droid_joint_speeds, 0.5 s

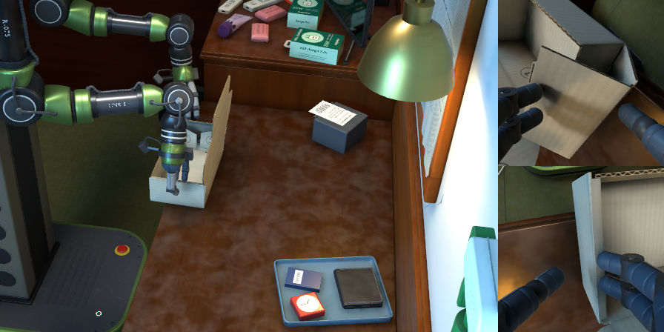R joints -18 -8 99 -26 -100 -71, 394 -137 786, 2 22 -97, 5 97 22, 28, tips 0 -23 145, 12 22 146, -12 22 147. L joints 7 -20 105 4 -84 -74, 370 155 787, 28 -64 -71, -27 66 -70, 64, tips 0 41 145, 12 -40 146, -12 -40 146. Torso joints 686. Base. Camera 697 -1549 1955, -7 79 -61, 99 12 4

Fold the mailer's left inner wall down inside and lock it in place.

[0.00, 0.01, -0.01, 0.00, -0.01, 0.00, 0.78, 0.000, 0.000, 0.000, 0.000, 0.000, 0.000, 0.000, 0.000, 0.000, -0.30, 0.01, -0.03, -0.07, 0.04, 0.20, 0.49, 0.000, 0.000, 0.000, 0.000, 0.000, 0.000, 0.000, 0.000, 0.000, 0.000, 0.000, 0.000, 0.000]
